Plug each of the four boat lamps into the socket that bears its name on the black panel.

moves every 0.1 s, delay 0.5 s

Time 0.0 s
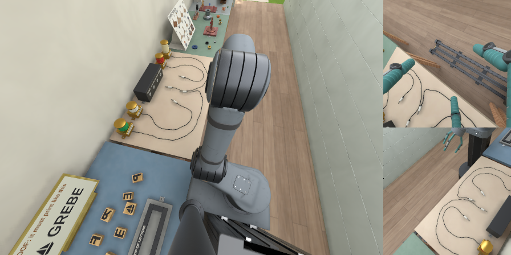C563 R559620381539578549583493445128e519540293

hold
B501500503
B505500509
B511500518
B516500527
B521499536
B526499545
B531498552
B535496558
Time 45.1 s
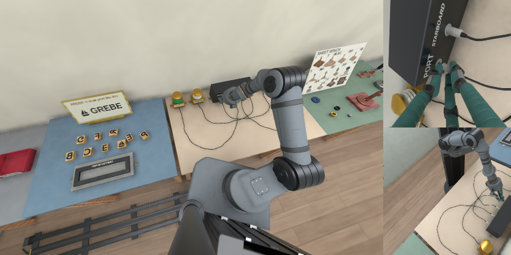C563 R554682402485584552595527483019e572573329

R502502494509500502500
R503502490513500503500e507517469
R502501489515500504500
R501503494515500504500
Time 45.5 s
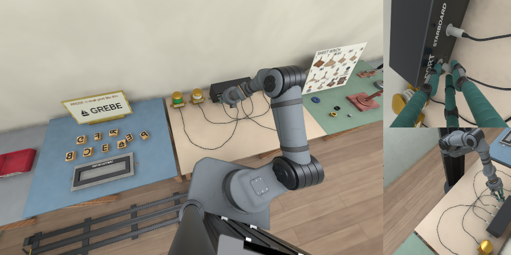C563 R553682402485584552595527483025e572573330

R501503496514500504500
R501500495511500503500
R501499497
hold
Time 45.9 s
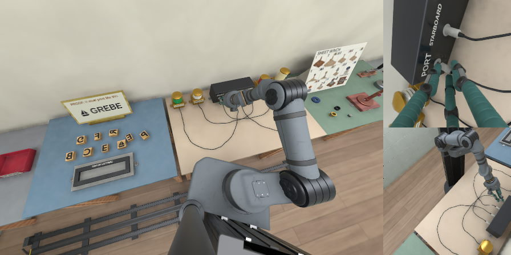C563 R554682401483577561594532486025e574579321

R500501501500499500500
R500500500501500500475
hold
R499500500500500500500
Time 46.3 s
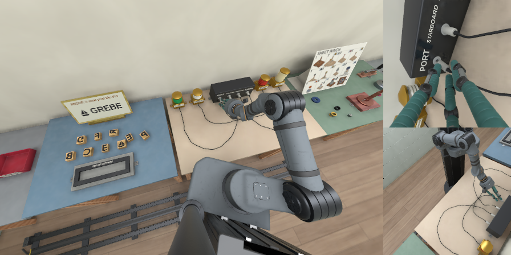C563 R555682398479562576592539493025e575586315

hold
hold
hold
R500500502
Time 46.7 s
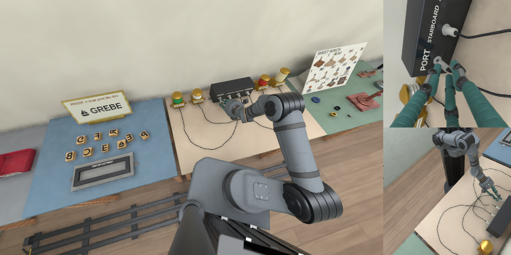C563 R555683398479561576592539494021e575586315

R499500505
R498500510
R496500514
R495500517
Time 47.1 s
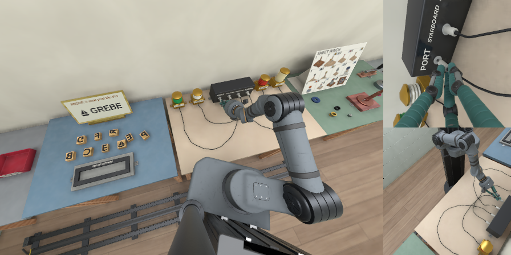C563 R555683398479561576592539494010e575586315

R494500521
R495501516
R496500514
hold
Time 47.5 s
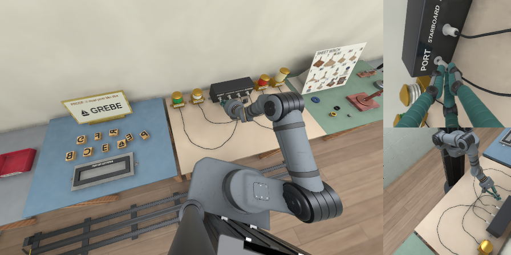C563 R555683399479562576592539494009e575586317

hold
R495500517
R495500519
hold
